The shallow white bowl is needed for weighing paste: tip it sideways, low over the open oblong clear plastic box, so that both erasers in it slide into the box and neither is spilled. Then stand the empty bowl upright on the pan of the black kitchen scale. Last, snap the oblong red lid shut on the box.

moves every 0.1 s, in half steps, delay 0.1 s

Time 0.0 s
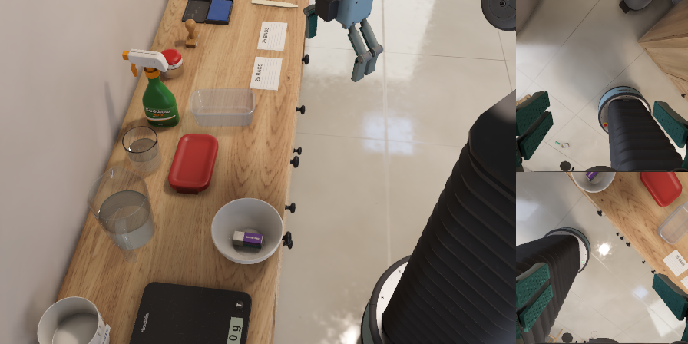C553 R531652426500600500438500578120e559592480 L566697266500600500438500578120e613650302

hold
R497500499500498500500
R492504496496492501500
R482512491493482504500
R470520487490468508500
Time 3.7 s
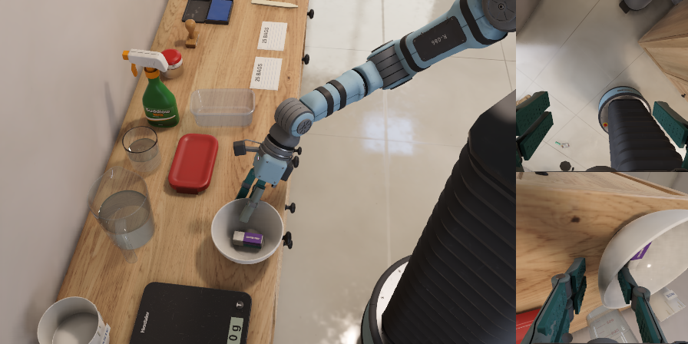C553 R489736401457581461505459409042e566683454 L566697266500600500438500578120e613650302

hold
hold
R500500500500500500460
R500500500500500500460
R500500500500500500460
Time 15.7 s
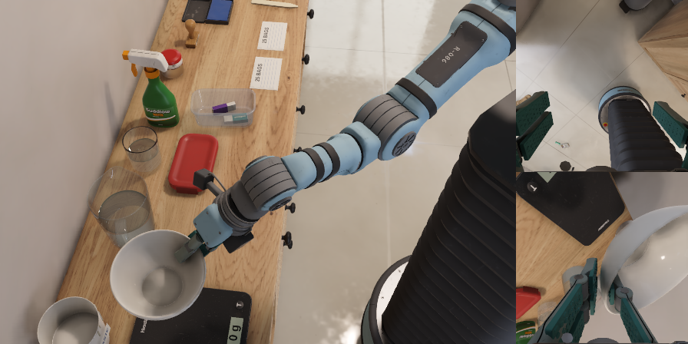C553 R468692352442582498439455435012e548657389 L566697265500600500438500578120e613650302

R501502502 L501504502
R501514502498500501500e498514501 L501514502e500516500
R502528499e498530501 L503528501e500532500
R502540499e500542500 L502542499e500542500
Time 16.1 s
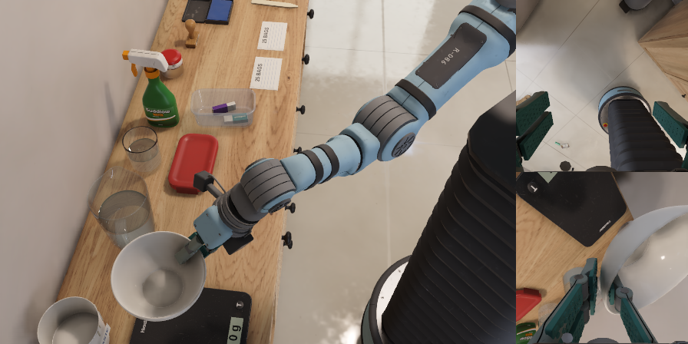C553 R468695352443582498439455435012e548658389 L566699266500600500438500578120e613651302

R500544500e500542500 L500548500e500542500
R500538500e500538500 L500540500e500538500
R502532499e500538500 L500536500e500538500
R502532499e500538500 L502534499e500538500
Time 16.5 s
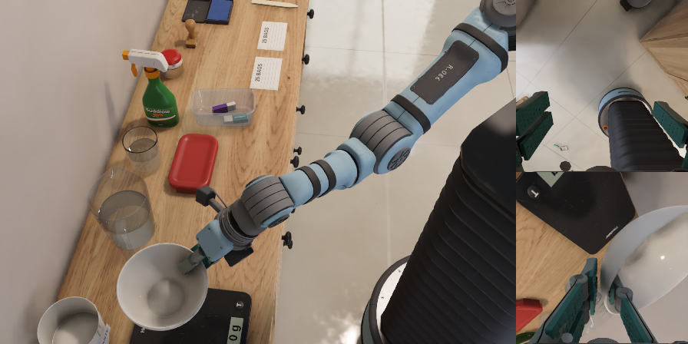C553 R468704352443582498439455435012e548666389 L566709265500600500438500578120e613660303

R503532501e500538500 L503534501e500538500
R503530501e500538500 L503532501e500536500
R502530499e500536500 L501532502e500536500
R500532500e499534498 L500534500e500536500
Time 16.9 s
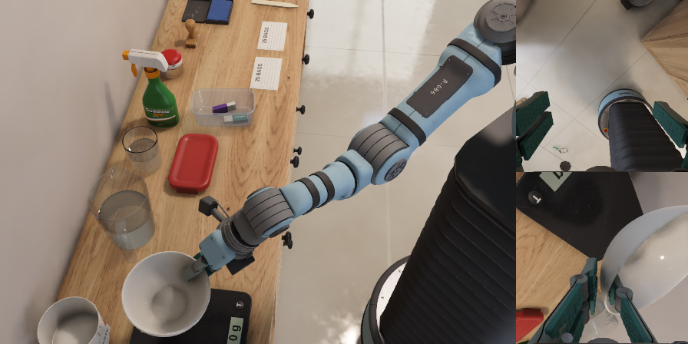C553 R468712352443582498439455435012e549674389 L566717266500600500438500578120e613668303

R500530500e500536500 L500532500e499536498
R500530500e500538500 L502532499e499536498
R502530499e500538500 L502534499e500536500
R503534501e500540500 L503536501e500538500
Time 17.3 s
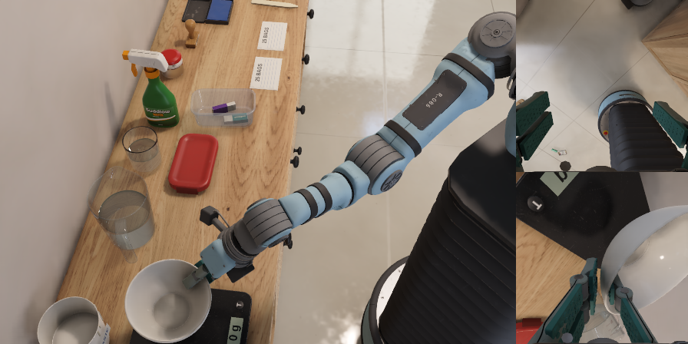C553 R468720352443582497439455435012e548682389 L566724265500600500438500578120e613675302

R502532499e500538500 L501532502e500536500
R500522500e497534499 L501524502e497534499
R500508500e497522499 L500510500e497520499
hold
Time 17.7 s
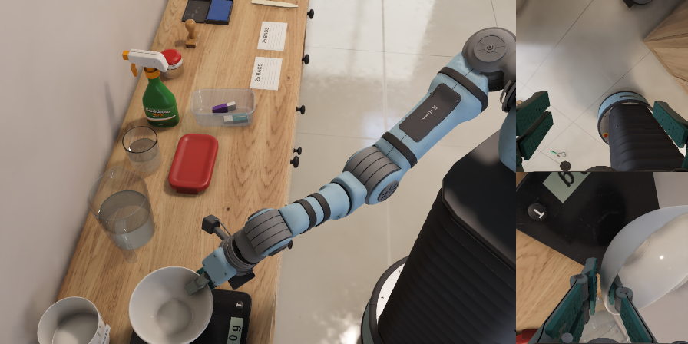C553 R468726352443582497439455435012e548690389 L566731266500600500438500578120e613683302

R503496501
hold
hold
R502504499497500499500
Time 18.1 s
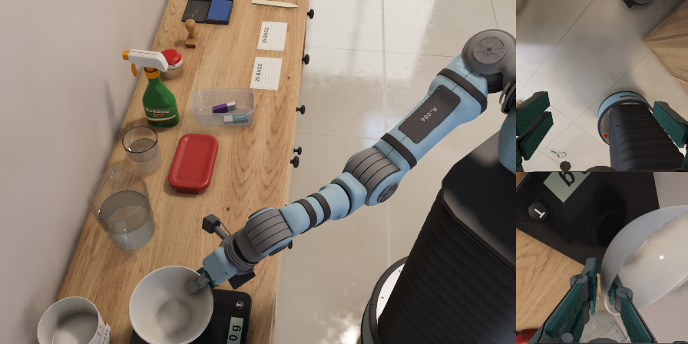C553 R468726352442582497439455435012e548691389 L566730266500600500438500578120e613684302

R503512497497500497500
R507520496498500494500
R508522493496500495500
R506518494496500495500
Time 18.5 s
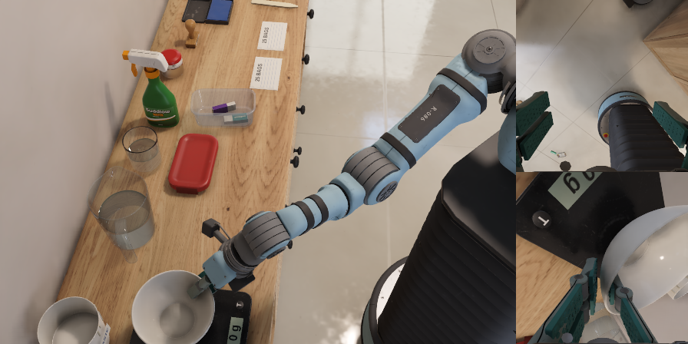C553 R469730351446584497437457435012e548690389 L566730265500600500438500578120e613684302

R505514496
R502504499497500499500
R502500499
hold
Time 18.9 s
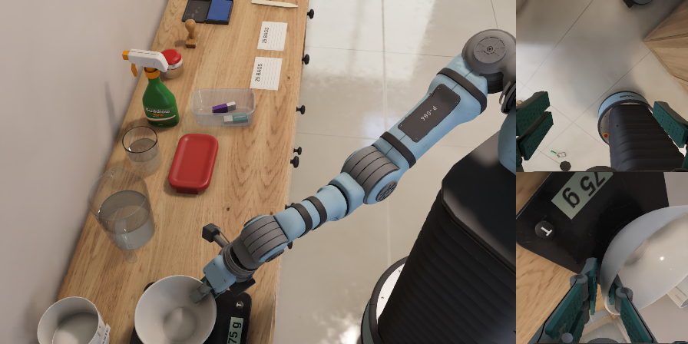C553 R469732351448585496436458436012e547689389 L566730265500600500438500578120e613684302

hold
hold
hold
hold
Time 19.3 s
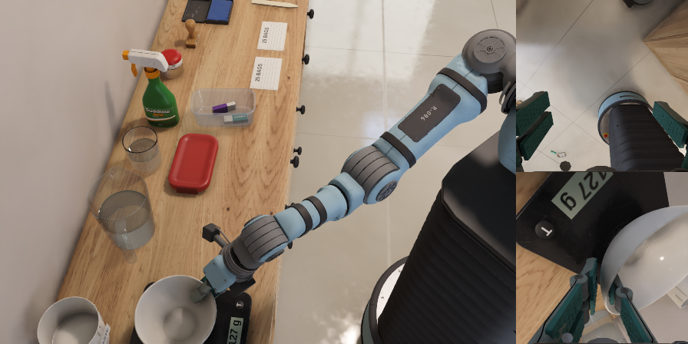C553 R469732351448585496436458436012e547689389 L566730265500600500438500578120e613684302

R501500497
hold
R500500500
hold
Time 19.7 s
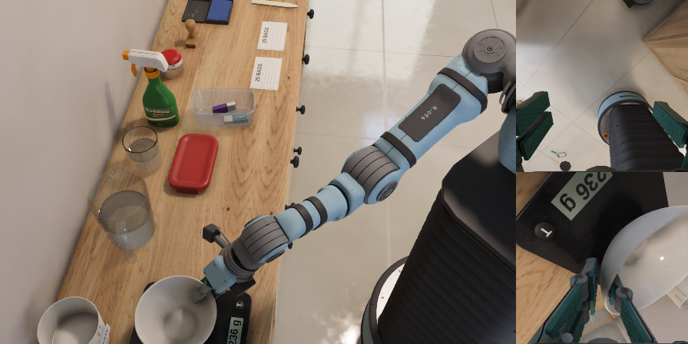C553 R470732350448585496436458436012e548689389 L566730266500600500438500578120e613684302

R500502500500500500530
hold
hold
hold
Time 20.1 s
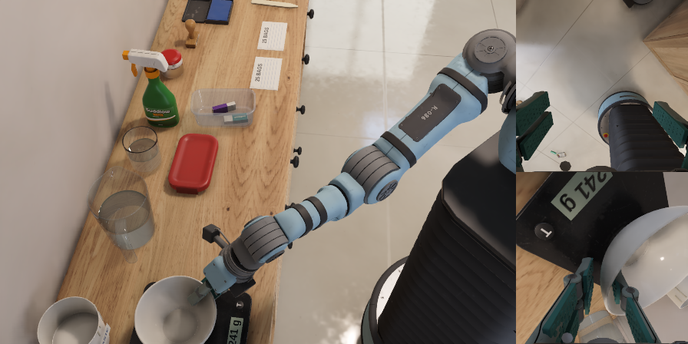C553 R469732350448585496436458436031e547689389 L566730266500600500438500578120e613684302

hold
hold
R501498502
R503488503
